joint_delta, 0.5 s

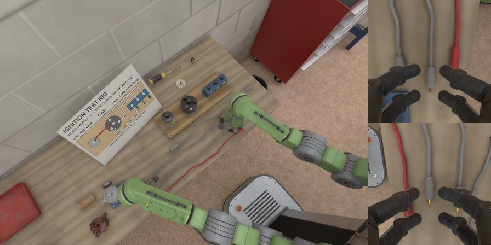R joints -21 15 70 23 53 -139 72, 565 -11 83, 0 0 -100, 100 2 0, 22, tips 18 -19 147, 18 19 146, -18 19 146, -18 -19 146. L joints 31 32 64 4 43 -123 11, 561 492 84, 0 0 -100, -100 0 0, 22, tips 18 19 147, 18 -19 147, -18 -19 146, -18 19 146. Torso joints 647. Base. Camera 436 348 1099, 26 -18 -95, -62 -78 -2

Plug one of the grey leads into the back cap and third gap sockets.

R492487479480429599445501t500500500i500500500m500500500r500500500 L512497419558477540470500t500500500i500500500m500500501r500500501 T497 B500500500
